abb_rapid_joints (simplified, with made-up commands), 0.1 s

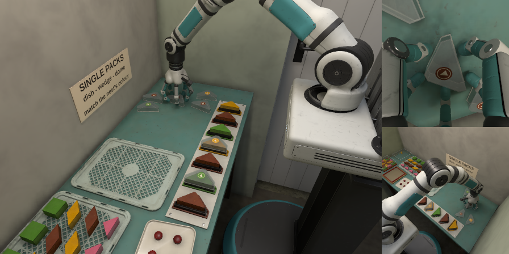R joints 20 52 85 0 42 -22, 630 -206 23, 0 0 -100, 100 3 0, 70, tips 0 -43 147, 41 -13 147, 25 35 147, -25 35 147, -41 -13 147. Torso joints 717. Base. Camera 234 736 662, 26 -74 -62, -94 -33 0
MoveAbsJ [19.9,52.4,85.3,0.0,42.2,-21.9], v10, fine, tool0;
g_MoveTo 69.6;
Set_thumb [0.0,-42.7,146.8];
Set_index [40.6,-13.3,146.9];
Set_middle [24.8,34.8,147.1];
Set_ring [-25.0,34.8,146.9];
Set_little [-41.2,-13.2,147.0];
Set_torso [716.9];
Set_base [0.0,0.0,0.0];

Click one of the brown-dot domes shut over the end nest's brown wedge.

g_MoveTo 50.7;
Set_thumb [0.0,-31.7,146.8];
Set_index [30.6,-9.3,146.9];
Set_middle [18.8,25.8,147.1];
Set_ring [-19.0,25.8,146.9];
Set_little [-30.2,-10.2,147.0];
Set_base [-0.1,-0.1,0.0];
